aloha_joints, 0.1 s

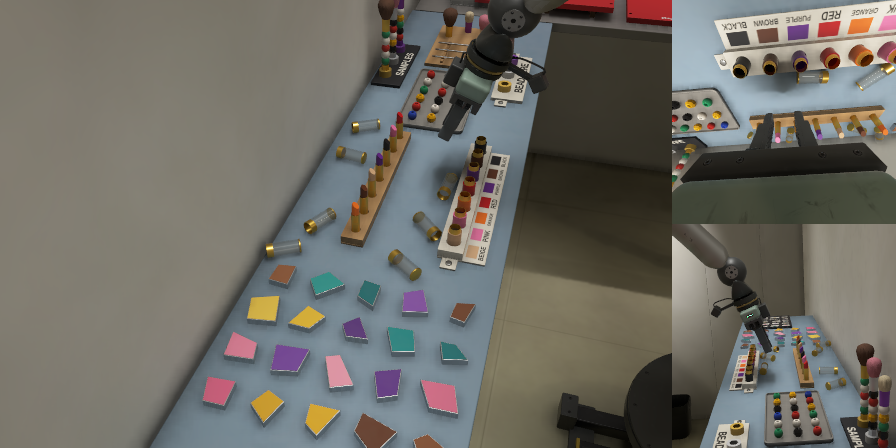R joints -7 35 -3 101 1 23 4, 644 41 94, 36 0 -93, 0 100 0, 30. Torso joints 494. Base. Camera 500 1000 689, 26 -72 -64, -95 -32 -3
[-0.115, 0.609, -0.051, 1.765, 0.013, 0.400, 0.064, 0.27, 0.494, 0.000, 0.000, 0.000]

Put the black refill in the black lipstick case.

[-0.127, 0.727, -0.054, 1.506, 0.013, 0.584, 0.079, 0.27, 0.494, 0.000, 0.000, 0.000]
